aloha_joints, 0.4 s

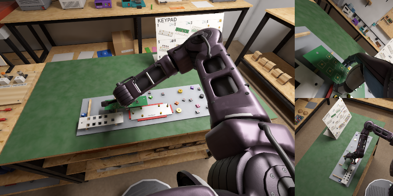R joints 96 31 -122 115 42 -74 116, 495 -88 62, 2 0 -100, 97 -26 2, 56, tips 13 6 104, 20 74 105, 5 74 106, -8 34 53, -18 33 48. Torso joints 722. Base. Head -24 52. Camera 121 -32 557, 57 -25 -78, -40 -92 0
[1.669, 0.532, -2.131, 2.015, 0.733, -1.297, 2.028, 0.69, 0.013, 0.006, 0.104, 0.020, 0.074, 0.105, 0.005, 0.074, 0.106, -0.008, 0.034, 0.053, -0.018, 0.033, 0.048, 0.722, 0.000, 0.000, 0.000, -0.412, 0.900]

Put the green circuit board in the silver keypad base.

[1.723, 0.793, -2.226, 2.265, 0.611, -1.313, 2.024, 0.64, 0.013, 0.008, 0.104, 0.020, 0.074, 0.106, 0.005, 0.072, 0.105, -0.009, 0.034, 0.053, -0.018, 0.033, 0.049, 0.724, 0.000, 0.000, 0.000, -0.410, 0.901]
